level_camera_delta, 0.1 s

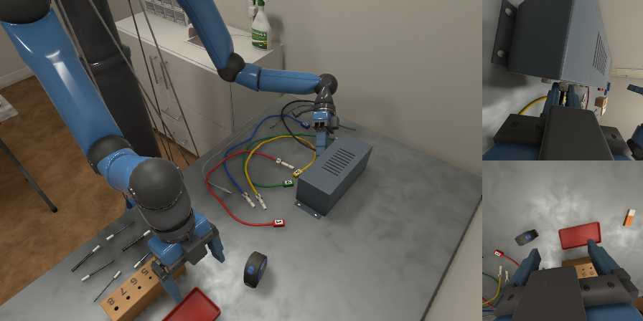R -109 564 262, 14 98 -17, -69 -2 -72, 94. L 218 700 707, -12 57 -81, -43 -77 -48, 17. Base. Camera 1553, -3 71 70, 100 5 0

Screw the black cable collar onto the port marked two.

R500500500 L499502499528501475496 B500500500
